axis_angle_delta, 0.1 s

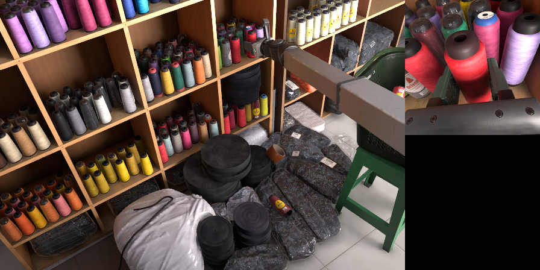R 657 -1152 657, 69 -69 -23, -70 -71 2, 42. Camera 470 278 1426, 23 -71 -66, -97 -22 -10

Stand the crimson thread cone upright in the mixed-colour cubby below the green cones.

position: 0.3 -0.4 -0.3; gripper: 3.2
